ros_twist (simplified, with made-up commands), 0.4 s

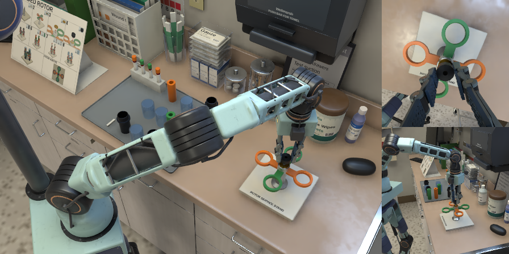R 609 -7 167, 0 1 -100, 92 -39 0, 30. Base. Camera 145 -570 1077, 20 63 -75, 94 -33 -3

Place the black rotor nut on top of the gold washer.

twist: {linear: {x: 0.000, y: -0.001, z: -0.024}, angular: {x: 0.00, y: 0.00, z: 0.00}}
gripper: {position: 0.024}
cmd_vel: {linear: {x: 0.000, y: 0.000}, angular: {z: 0.000}}
